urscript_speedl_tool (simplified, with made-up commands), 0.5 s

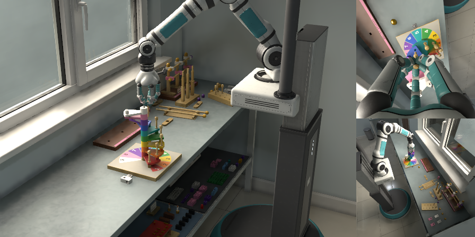R -131 869 2099, 0 100 0, -20 0 -98, 9, tips 0 -11 146, 12 -4 147, 8 11 147, -8 11 146, -11 -3 147. Base. Camera 1865, 0 41 91, 100 0 0

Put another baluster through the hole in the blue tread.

speedl(in_tool([-0.003, -0.004, 0.026, -0.01, 0.02, 0.00]), a=5)
rq_move(255)
set_thumb([0.000, 0.000, 0.000])
set_index([0.000, 0.000, 0.000])
set_middle([0.000, 0.000, 0.000])
set_ring([0.000, 0.000, 0.000])
set_little([0.000, 0.000, 0.000])
set_base([0.000, 0.000, 0.000])
